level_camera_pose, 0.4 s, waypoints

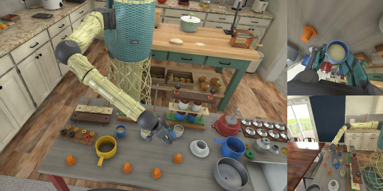R 191 751 539, 60 77 22, -34 0 94, 55. Camera 1674, 5 66 75, 100 -7 0
R548688385560577522466500594055

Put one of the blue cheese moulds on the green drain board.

R537687379518598508466499594050
